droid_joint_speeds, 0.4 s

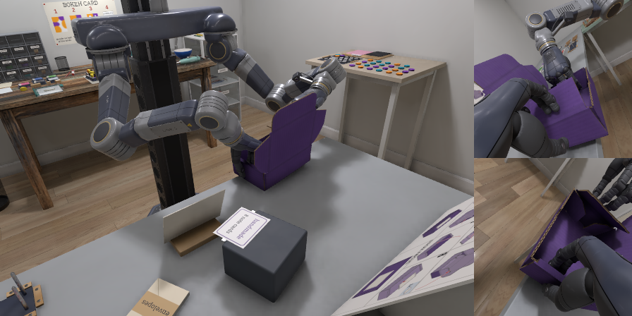R joints 19 67 -56 64 82 -89 -58, 542 -44 23, 2 -5 -100, -8 100 -5, 5, tips 16 35 123, 23 55 123, 6 55 120, -10 43 53, -22 42 51. L joints 38 52 -36 76 91 -89 -57, 538 144 89, 10 -44 -89, -22 86 -45, 41, tips 15 -17 125, 23 -71 124, 6 -76 125, -10 -41 66, -21 -40 59. Torso joints 445. Base. Camera 1104 -467 473, -71 50 -50, 60 80 -5

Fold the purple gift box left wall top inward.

[-0.01, 0.01, 0.00, -0.01, 0.00, -0.01, -0.01, 1.00, 0.000, 0.000, 0.000, 0.000, 0.000, 0.000, 0.000, 0.000, 0.000, 0.000, 0.000, 0.000, 0.000, 0.000, 0.000, -0.09, 0.09, -0.11, -0.02, -0.14, -0.03, -0.04, 0.50, 0.000, 0.000, 0.000, 0.000, -0.005, 0.002, 0.000, 0.000, 0.000, 0.000, 0.000, 0.000, 0.000, 0.000, 0.000, 0.000, 0.000, 0.000, 0.000]
